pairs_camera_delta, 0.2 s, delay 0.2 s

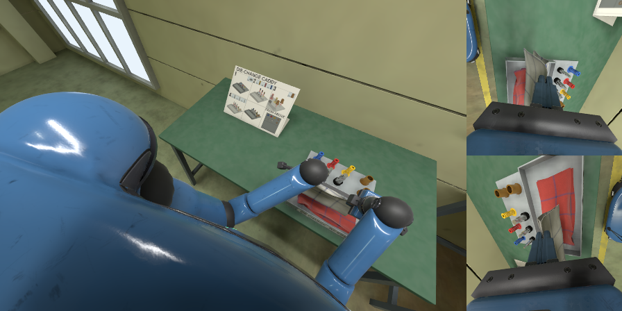R 446 179 629, 24 18 95, -50 86 -3, 3. L 280 85 688, 24 17 96, 50 -86 3, 3. Base. Camera 839, 0 -54 -84

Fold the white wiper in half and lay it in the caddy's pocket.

R: position x=+57 y=+66 z=-21 rotation rx=-1.4 ry=-0.9 rz=-0.2 grip=-3 | L: position x=+57 y=+68 z=-23 rotation rx=-1.3 ry=-1.1 rz=-0.6 grip=+3 | base forward=+0 left=+0 turn_left=+0.0
